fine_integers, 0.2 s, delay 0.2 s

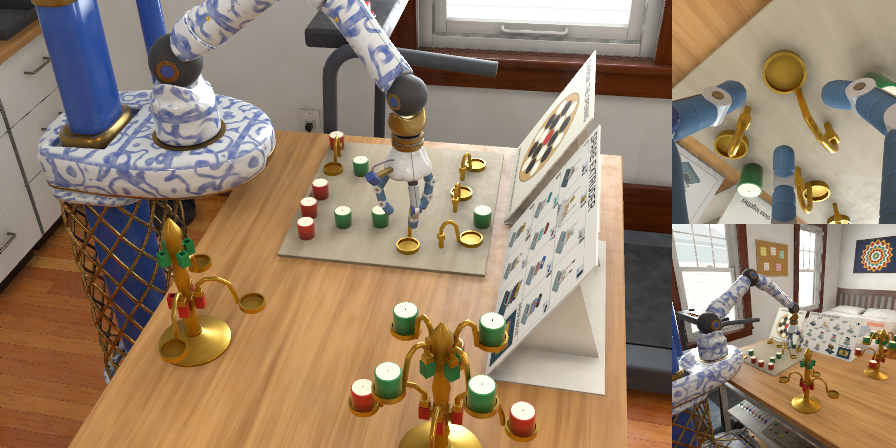R 564 -120 99, 0 -1 -100, -42 91 -1, 60, tips 0 -38 146, 33 19 146, -33 19 146. Base. Camera 833 -1457 1050, -24 78 -58, 97 25 -6
56436,-11955,9872,6709,-30650,111,5956,0,-3788,14628,3283,1885,14619,-3260,1873,14636,0,0,0

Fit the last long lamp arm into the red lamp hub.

56350,-12054,6996,6669,-30663,104,5233,0,-3588,14628,3183,1785,14619,-3053,1777,14636,-5,-1,0
